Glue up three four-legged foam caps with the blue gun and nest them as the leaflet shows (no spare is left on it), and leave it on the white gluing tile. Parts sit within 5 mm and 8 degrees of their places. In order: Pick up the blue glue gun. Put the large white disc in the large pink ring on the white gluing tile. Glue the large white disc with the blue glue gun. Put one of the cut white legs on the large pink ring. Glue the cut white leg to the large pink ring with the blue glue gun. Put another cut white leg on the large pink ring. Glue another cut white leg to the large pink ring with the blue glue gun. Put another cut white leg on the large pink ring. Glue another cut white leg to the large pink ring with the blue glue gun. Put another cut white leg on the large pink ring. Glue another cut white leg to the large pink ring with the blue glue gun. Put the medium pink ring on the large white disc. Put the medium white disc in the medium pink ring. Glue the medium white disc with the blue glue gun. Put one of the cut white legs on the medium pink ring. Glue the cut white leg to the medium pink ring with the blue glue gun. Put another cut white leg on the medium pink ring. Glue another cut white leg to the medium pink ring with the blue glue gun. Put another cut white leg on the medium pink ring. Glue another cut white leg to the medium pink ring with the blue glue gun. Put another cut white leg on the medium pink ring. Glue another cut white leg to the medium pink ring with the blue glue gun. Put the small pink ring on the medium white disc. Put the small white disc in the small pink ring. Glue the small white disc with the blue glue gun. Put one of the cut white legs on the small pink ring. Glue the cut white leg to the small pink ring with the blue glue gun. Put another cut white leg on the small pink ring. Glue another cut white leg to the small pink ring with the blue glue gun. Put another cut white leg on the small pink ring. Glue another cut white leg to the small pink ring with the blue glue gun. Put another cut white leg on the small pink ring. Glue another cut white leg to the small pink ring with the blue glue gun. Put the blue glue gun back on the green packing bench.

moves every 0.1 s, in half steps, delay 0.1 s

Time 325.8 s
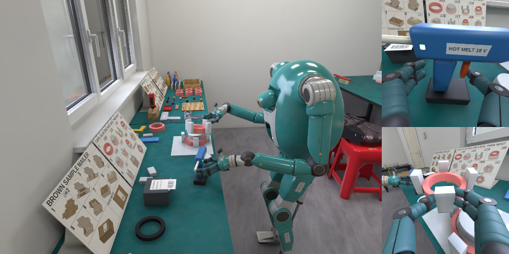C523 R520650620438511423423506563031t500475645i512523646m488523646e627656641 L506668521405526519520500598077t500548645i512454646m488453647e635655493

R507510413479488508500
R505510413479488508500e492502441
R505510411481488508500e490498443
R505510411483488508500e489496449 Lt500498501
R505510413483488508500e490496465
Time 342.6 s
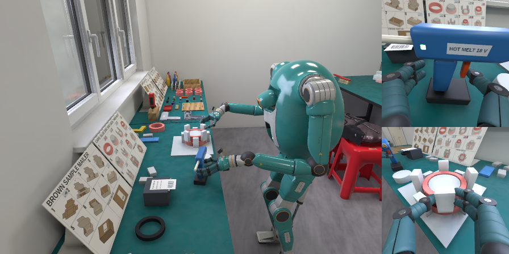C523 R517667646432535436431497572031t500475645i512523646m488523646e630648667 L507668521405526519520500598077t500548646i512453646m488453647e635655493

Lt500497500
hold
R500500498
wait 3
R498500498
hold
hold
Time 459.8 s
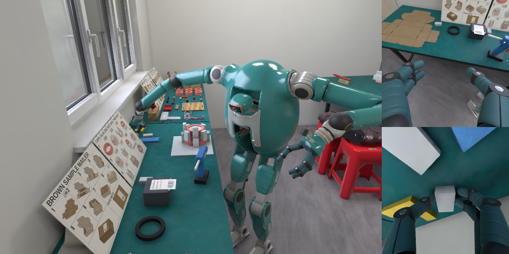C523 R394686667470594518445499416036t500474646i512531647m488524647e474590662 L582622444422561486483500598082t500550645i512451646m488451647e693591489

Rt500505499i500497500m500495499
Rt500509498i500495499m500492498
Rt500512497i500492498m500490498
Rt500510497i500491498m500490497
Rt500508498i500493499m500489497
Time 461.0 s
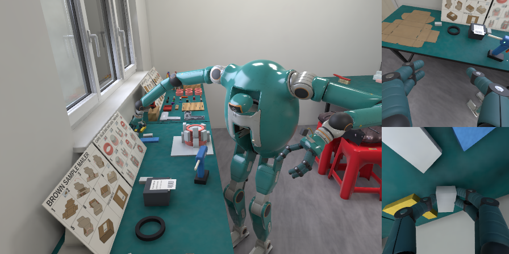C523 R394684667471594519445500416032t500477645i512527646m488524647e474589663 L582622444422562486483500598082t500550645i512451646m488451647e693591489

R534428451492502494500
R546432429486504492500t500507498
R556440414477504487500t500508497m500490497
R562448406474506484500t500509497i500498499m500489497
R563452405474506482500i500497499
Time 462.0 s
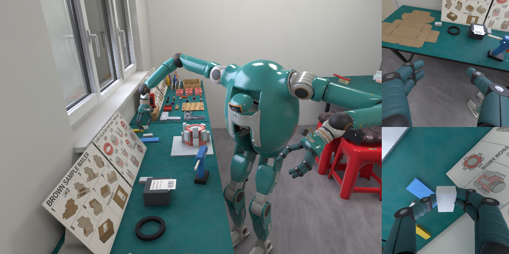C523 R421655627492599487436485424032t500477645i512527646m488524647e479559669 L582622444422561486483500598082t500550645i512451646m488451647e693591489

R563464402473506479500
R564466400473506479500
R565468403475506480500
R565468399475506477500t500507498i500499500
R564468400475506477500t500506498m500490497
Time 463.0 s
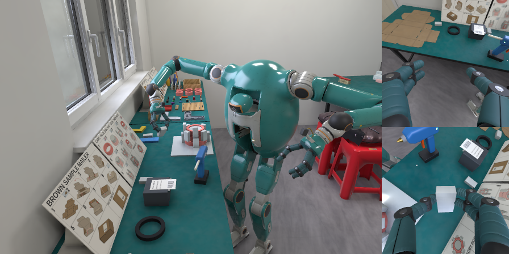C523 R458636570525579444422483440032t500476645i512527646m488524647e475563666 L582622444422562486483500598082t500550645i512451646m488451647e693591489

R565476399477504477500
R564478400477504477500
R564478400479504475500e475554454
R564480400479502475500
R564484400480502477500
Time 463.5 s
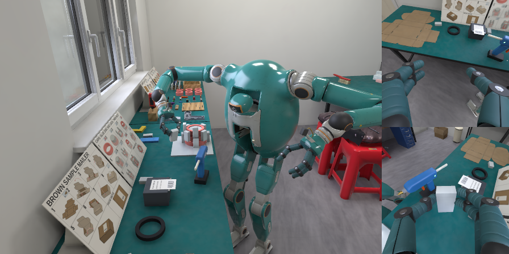C523 R476629542539559429416490446032t500476645i512527646m488524647e469577657 L582622445422562486483500598082t500550645i512451646m488451647e693590489

R560490409485502480500t500508498m500490497
R554492420488502486500t500507498
R539502442491502493500
R527508460495500496500t500506499m500491498
R513506480
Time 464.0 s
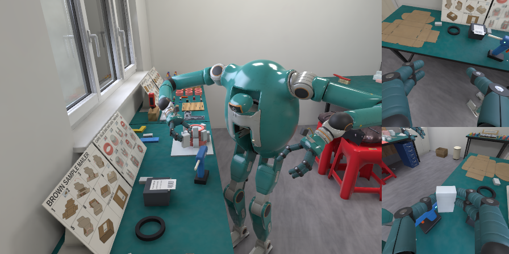C523 R490628521545545423415495448032t500476645i512527646m488524647e465591642 L582622444422562486483500598082t500550645i512451646m488451647e693590489

hold
Rt500506498
hold
hold
hold
B499501497
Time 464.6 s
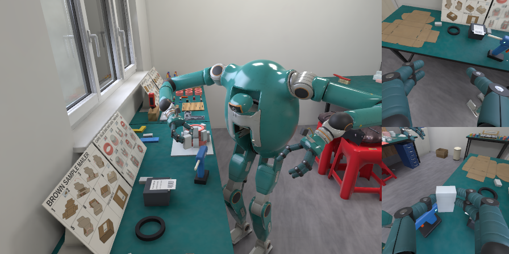C523 R491628520545545423415496448033t500476645i512527646m488524647e464592639 L582622444422561486483500598082t500550645i512451646m488451647e693591489

B496503489
R500500500 B492506478
B488510467
B484514456
B481517446
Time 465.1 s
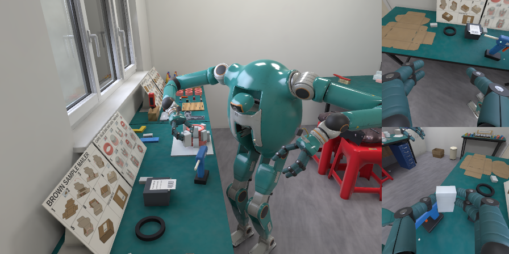C523 R491628528539545420411496454033t500476645i512527646m488524647e472592647 L576622446422562492490500600082t500550645i512451646m488451647e691591483

B479519438
B477521431
B475522427
B474524423
B474524421
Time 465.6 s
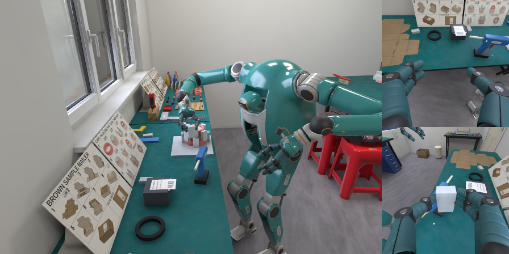C523 R498628553518545413403496478033t500476645i512527646m488524647e506592672 L560622452422562512515500599082t500550645i512451646m488451647e681590461

B474524421
B474523424
B475523427
B477521432
B480518440
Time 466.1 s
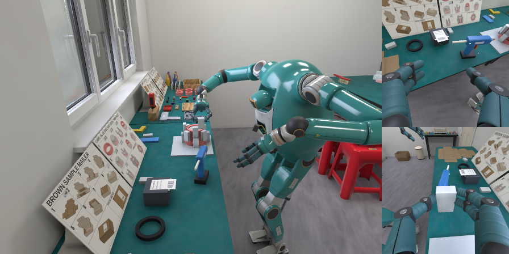C523 R512628579493545411400496506033t500476645i512527646m488524647e555592691 L544622465428561533542500591082t500550645i512451646m488451647e662590439

B482516447
B485513457
B489509469
B493506480
B497502491
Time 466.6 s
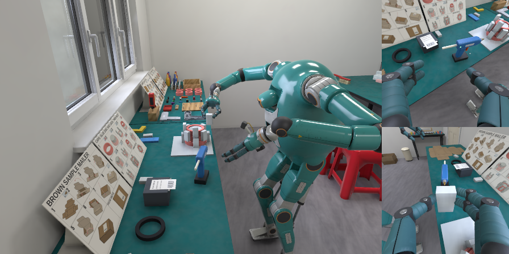C523 R523628590479545413402496522033t500476645i512527646m488524647e587592695 L537622473434561544556500583082t500550645i512451646m488451647e647590428

hold
hold
hold
hold
R499518492498500500500 L500516516500496504500
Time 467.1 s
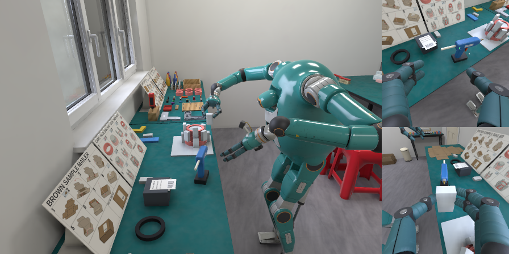C523 R524628592478545414403496523033t500476645i512527646m488524647e589592695 L536622474435561545557500582082t500550645i512451646m488451647e646591428

R496538482496500502500 L496534537503492508500
R493558473494502503500 L494552555505486511500
R490568465492502503500 L491560567506482515500e501592526
R489576455492502503500 L488568578508480519500
R488574447492502505500 L485570580508478521500
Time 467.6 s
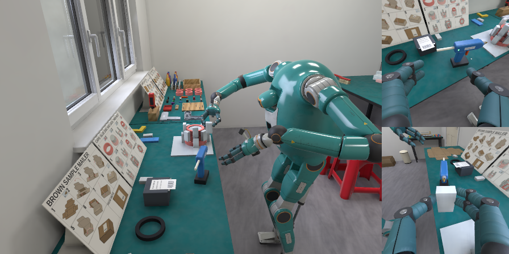C523 R523641585476540412403495524033t500476645i512527646m488524647e588603691 L534634487425553539548502588082t500550645i512451646m488451647e645601430

R488560445 L483574584508478521500
R486544447496502502500 L483572586509480523500
R487526455t500507498m500490497 L479574585510480521500
R492514465t500506498i500499500e477506476 L475576583508480519500
R496504480 L470566574506484517500
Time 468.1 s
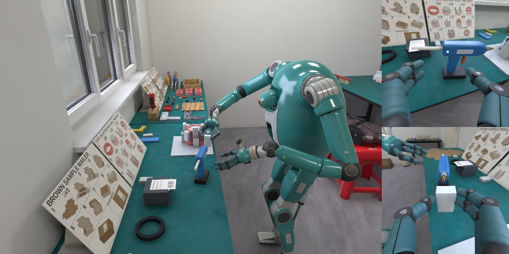C523 R519654571474536410403494525032t500476645i512527646m488524647e584617679 L528653509410534528530501595082t500550645i512451646m488451647e650642464

L469554562505490511500
R500500500 L469538544503494508500
L471526525
L483514512
hold
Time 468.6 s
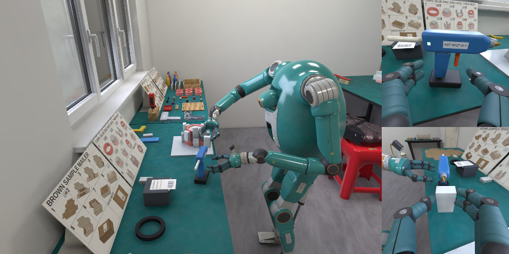C523 R519654570474536410403494525032t500476645i512527646m488524647e582617677 L520664522406525522523501597082t500550645i512451646m488451647e649654490

L500500500
L500500498
R500498498 L498500498t500499500i500501500
R499490488 L484506504m500501500
R495478476498498500500 L469510509502500498500
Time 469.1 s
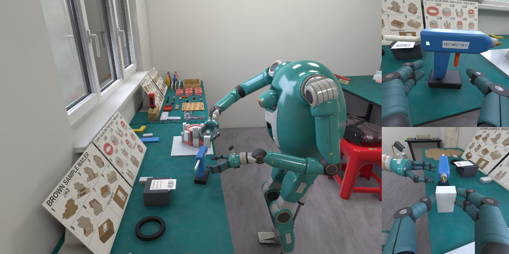C523 R519654570474536410403494525032t500476645i512527646m488524647e582617677 L520665522406526522523500597082t500550645i512451646m488451647e648654491

R494474468 L463510510
R494476468498500500500 L465510508
R495484470 L471508507
R495492474 L474506505
R496498484 L480506498
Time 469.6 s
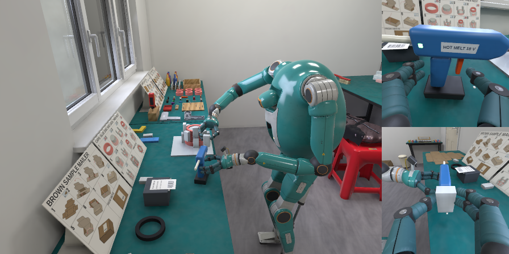C523 R518648562475535410403494525032t500476645i512527646m488524647e576613674 L510667524406526522523499597081t500550645i512452646m488451647e639655493

L485504494
hold
L498500498
Lt500497500i500504500m500503500
Lt500496500i500505500m500505500
Lt500496500i500505500m500505500
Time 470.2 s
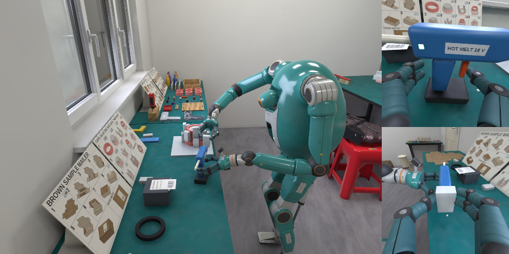C523 R517648560475535410403494525032t500476645i512527646m488524647e575613673 L508668523406526522523499597080t500549645i512452646m488452647e636655492

Lt500497500i500505500m500505500
Lt500502500i500505500m500505500
Lt500503500i500505500m500505500
Li500505500m500505500
Li500505500m500505500
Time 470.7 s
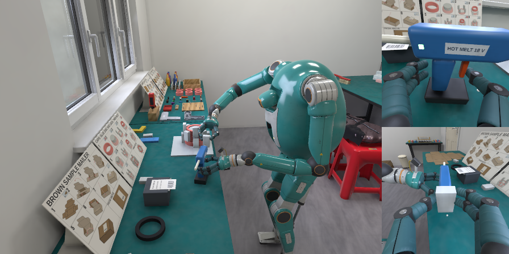C523 R517648560475535410403494525032t500476645i512527646m488524647e575613673 L508668524406526522523499597071t500548646i512460646m488459647e636655492

Li500505500m500505500
Li500505500m500505500
Li500505500m500505500
Li500505500m500505500
Li500505500m500505500
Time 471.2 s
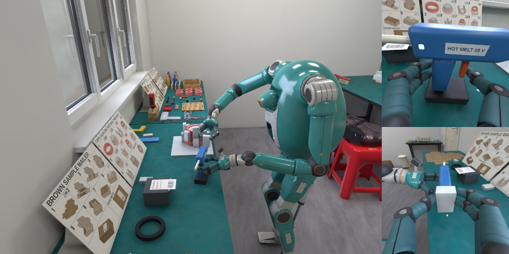C523 R517648560475535410403494525032t500476645i512527646m488524647e575613673 L508668523406526522523499597066t500549645i512467646m488466647e636655492

Li500505500m500501500
Li500505500
Lt500492500i500504499m500505499
Lt500482499i500510498m500512498
Lt500473496i500517495m500519495
Lt500473495i500521494m500522494
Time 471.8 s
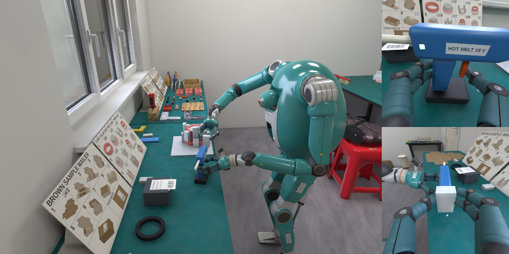C523 R517648560475535410403494525032t500476645i512527646m488524647e575613673 L508668523406526522523499597057t500544646i512471646m488469647e636655492

Lt500475494i500524493m500525493
Lt500476494i500525492m500526492
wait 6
Lt500486498i500513497m500514497
Lt500499500i500501500m500501500
Lt500501500i500499500m500499500
R498500500 Lt500502500i500498500m500498500
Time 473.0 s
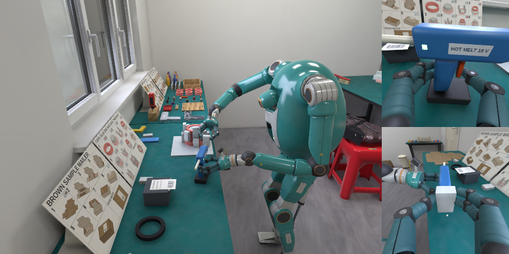C523 R517648560475535410403494525032t500476645i512527646m488524647e575613673 L508668523406526522523499597049t500539645i512474646m488472647e636655492

Lt500501500i500498500m500498500
R500500500 Lt500504500i500491500m500491500
Lt500510499i500480499m500482499
Lt500511499i500480499m500483499
Lt500509500i500489500m500490500
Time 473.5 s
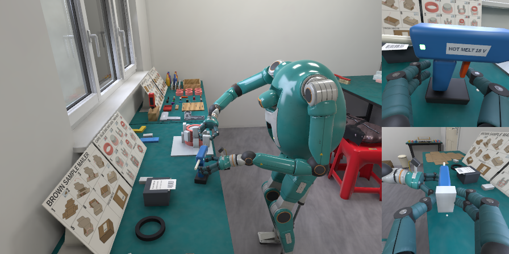C523 R517648560475535410403494525032t500476645i512527646m488524647e575613673 L508668524406526522523499597073t500550645i512460647m488459647e636655493

Lt500501500m500498500
Lt500495501
Lt500492500i500501500
R503500510
R508500533 Lt500497500
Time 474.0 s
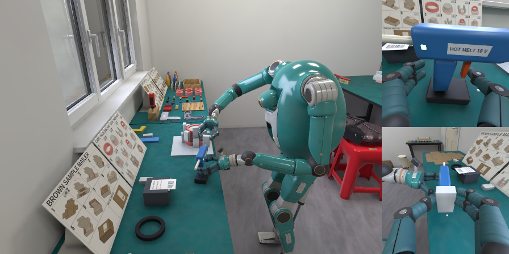C523 R517648561475535410403494525032t500476645i512527646m488524647e575613673 L508668523406526522523499597079t500550645i512453647m488453646e636655492

R514492557502504500500
R516476575502512500500e531448565
R514468571502516500500e523428564 Lt500498500
R509480545504516498500e509434541
R507492525502514498500 Lt500498500
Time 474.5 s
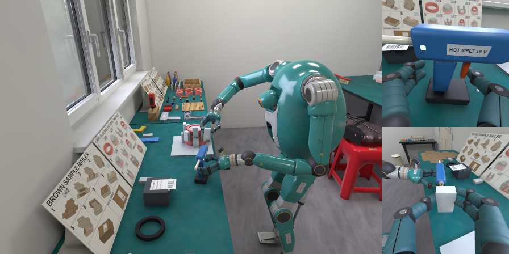C523 R520644576467537413406494533032t500476645i512527646m488524647e582604685 L508668524406526522523499597078t500549645i512453646m488453646e636655492

R504494520502510498500e502466516 L500500498
R506494517502510498500e512486515 Lt500497500
R508492513500510498500
R506492515500512498500
R504496520502512498500 Lt500497501
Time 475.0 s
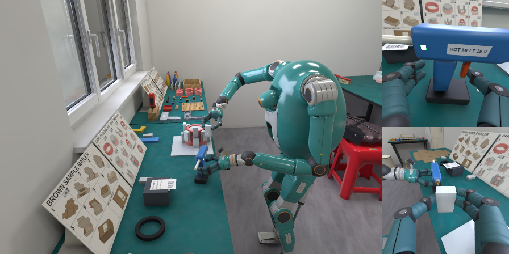C523 R522642581459539418410495543032t500476645i512527646m488524647e584598690 L508668523406526522523499597078t500548645i512453646m488453646e636655492

R502494522502512500500
R506492532502520500500
R510494551504536498500
R512492569504548498500t500507498
R507494586504560500500t500508498i500498500m500490497 Lt500497500
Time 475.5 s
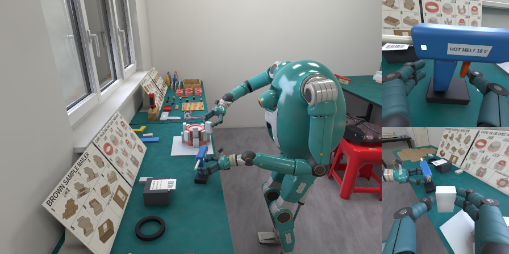C523 R523640592442542430422495562032t500476645i512527646m488524647e599612692 L508668523406526522523499597077t500548646i512453646m488453646e636655492

R503500598502572502500t500509498m500489497e610600458
R495506599500576504500i500498499e598600439
R490512592499570506500e580590423 Lt500497499
R497522579499562508500t500509497e571578418
R507530566499552508500
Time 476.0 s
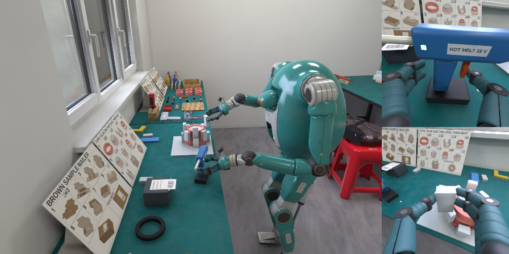C523 R522641618411540478473493596032t500476646i512526646m488524647e626636681 L508668523406526522523499597077t500547646i512453646m488453646e636655492

R514542553499540508500 Lt500498500
R515550543499530508500
R509550529498518504500t500507498i500499500m500490497
R502544516t500506498i500500501m500491497e526506481
R498528504e510500497
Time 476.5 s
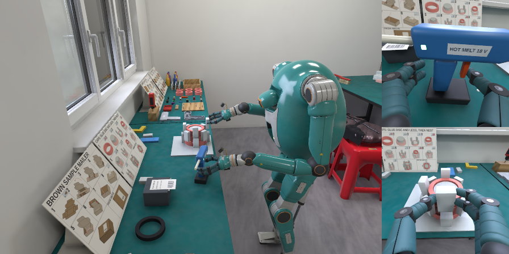C523 R525653631406535503501494600032t500476645i512527646m488524647e643647664 L508668523406526522523499597077t500548645i512453646m488453646e636655492

hold
Rt500504499i500499499m500492498
Rt500503499m500493498
Rt500504499 Lt500497500
Rt500505499
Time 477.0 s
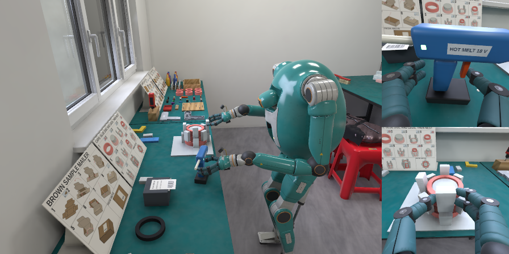C523 R525655631406535503501494600033t500475645i512527646m488524646e644647664 L508668523406526522523499597077t500548645i512453646m488453646e636655492

R498504500t500504499m500494499
R492516501
R486522502
R486516502
R488506501
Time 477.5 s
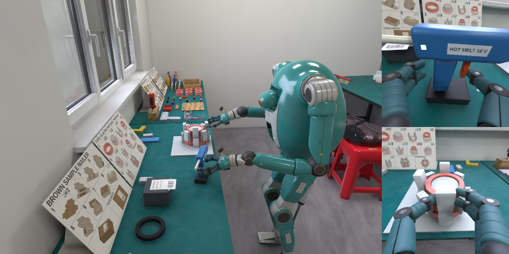C523 R523659631407535503501494600033t500475645i512527646m488524647e644648663 L508668523406526522523499597077t500548645i512453646m488453646e636655492

hold
hold
R500500500
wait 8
R498500500
hold
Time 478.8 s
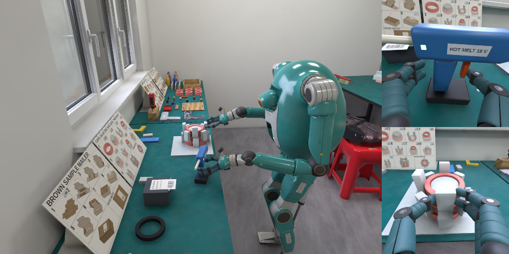C523 R521659632406535503501494600033t500475645i512527646m488524647e642648663 L508668523406526522523499597077t500548645i512453646m488453646e636655492

hold
hold
hold
Lt500496501
hold
R500500498
Lt500497500
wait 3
R502500502 Lt500498499
R504500504
R504500502
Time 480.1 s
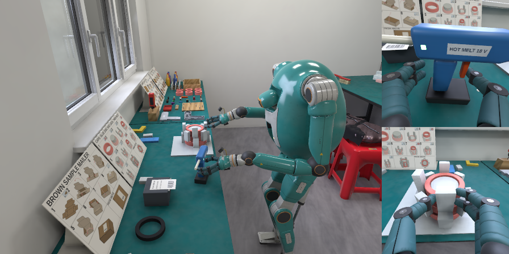C523 R521659632406535503501494600033t500475645i512527646m488524647e642648663 L508668523406526522523499597077t500547646i512453646m488453646e636655492

Lt500498500
hold
R500500500
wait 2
Rt500502499m500497499
Rt500500501m500499500
Rt500498500i500502500m500502500
Rt500497500i500503500m500503500
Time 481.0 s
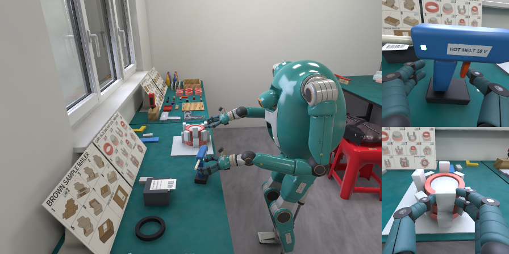C523 R522659632406535503501494600034t500474646i512527646m488525647e643648663 L508668523406526522523499597077t500548645i512453646m488453646e636655492

Rt500496499i500505500m500504500
Rt500493500i500507500m500508500
Rt500494500i500504501m500506500
hold
hold
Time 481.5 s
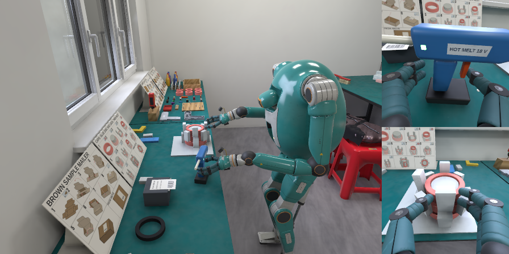C523 R522659632406535503501494600048t500467646i512533646m488532647e643648663 L508668523406526522523499597077t500548645i512453646m488453646e636655492

hold
R506488499 L508498501t500500501i500497500m500497500
R518468498e508492515 L521494504t500501501
R519448510504498500500e500484532 L538490500500498502500
R507436527508498497500e479474551 L556486494t500502500m500499500
R493440549517494492500e464456576 L562474477498502498500
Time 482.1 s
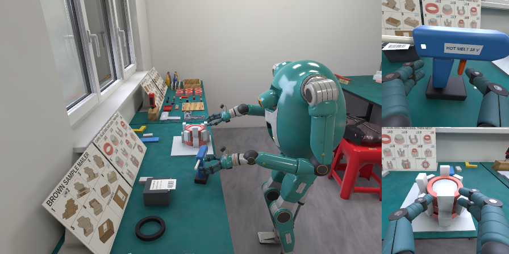C523 R525653633407535503501493600050t500466646i512533647m488533647e643646666 L512667524406526522522499597081t500549646i512451646m488451646e640655493

R488454572533490486500e459428601 L559452455495508492500e543472417
R496476589548484481500e469396618 L553438432494512487500e520456371
R509484600556478476500 L541426417492518481500e496432337
R526492606561474471500 L533422412490522479500e476402322
R542492606565468469500 L525418413490522479500
